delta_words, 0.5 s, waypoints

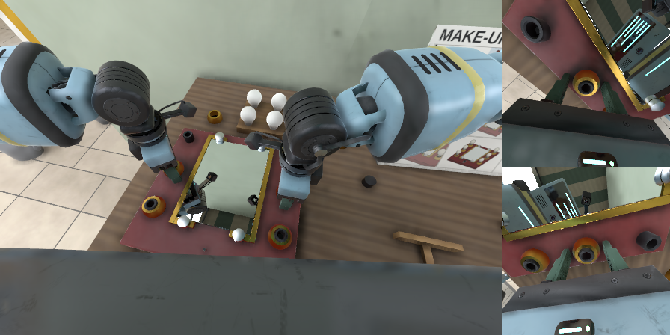R 80 391 179, 0 100 0, 22 0 98, 60. L -191 392 242, -1 100 1, 44 1 -90, 60. Base. Camera 1230, 0 85 52, 100 0 0

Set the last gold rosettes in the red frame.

R right 15 up 32 away 14 tipaway 0 open 7 L right 6 up 31 away 17 ccw 3 open 7 B500500500
